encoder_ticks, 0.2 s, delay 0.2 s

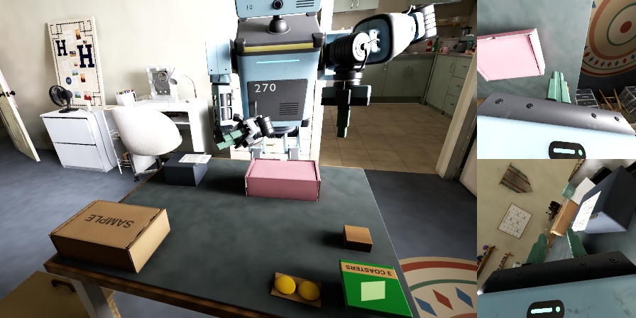R joints 30 4 -41 115 -81 -84 -70, 482 -193 129, 76 -65 0, -45 -54 -71, 40. L joints 133 30 -109 91 98 -74 32, 576 155 189, 17 -1 -99, 43 90 6, 0. Torso joints 420. Base. Camera 1214 -50 419, -90 -12 -43, -10 99 -6
2389,2092,1585,3353,1131,1089,1248,40,3566,2394,803,3084,3159,1205,2416,0,420,0,0,2048

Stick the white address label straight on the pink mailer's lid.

2399,2060,1594,3321,1095,1050,1248,40,3566,2395,803,3084,3159,1205,2415,0,420,0,0,2048
